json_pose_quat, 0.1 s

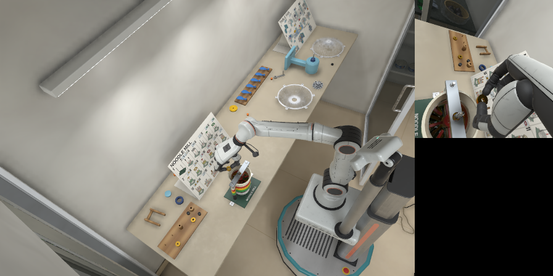R 560 208 213, 2 0 -100, 68 74 1, 9, tips 24 44 155, 25 84 156, 9 64 89, -14 60 80, -31 59 73. Base. Camera 88 814 1527, 41 -44 -80, -85 -50 -16
{"arm": {"position": [0.560, 0.208, 0.213], "rotation": [0.007, 0.363, 0.932, 0.004], "gripper": 0.009, "thumb": [0.024, 0.044, 0.155], "index": [0.025, 0.084, 0.156], "middle": [0.009, 0.064, 0.089], "ring": [-0.014, 0.060, 0.080], "little": [-0.031, 0.059, 0.073]}, "base": [0.000, 0.000, 0.000]}

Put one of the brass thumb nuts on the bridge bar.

{"arm": {"position": [0.537, 0.164, 0.217], "rotation": [-0.002, 0.289, 0.957, -0.001], "gripper": 0.000, "thumb": [0.025, 0.050, 0.152], "index": [0.026, 0.078, 0.154], "ring": [-0.014, 0.060, 0.079]}}
